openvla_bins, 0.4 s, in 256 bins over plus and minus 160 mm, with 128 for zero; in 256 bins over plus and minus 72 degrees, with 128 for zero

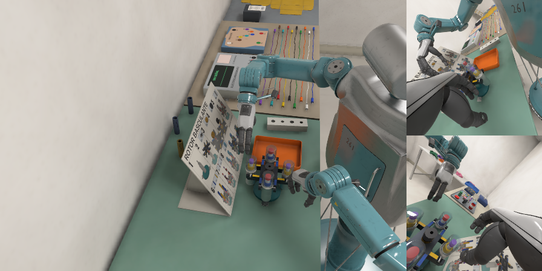R 146 31 1142, 4 86 50, -31 49 -82, 52, tips 15 13 125, 24 81 126, 7 80 125. L 301 187 1051, 6 73 68, 39 61 -69, 43, tips 15 -18 125, 24 -75 125, 6 -76 125. Base. Camera 1020, -6 -73 -68

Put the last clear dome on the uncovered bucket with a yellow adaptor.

100 95 138 135 129 128 187 128 126 128 128 131 128 128 131 128 128 128 128 128 128 128 115 128 128 128 128 128 128 128 128 128 128 128 128
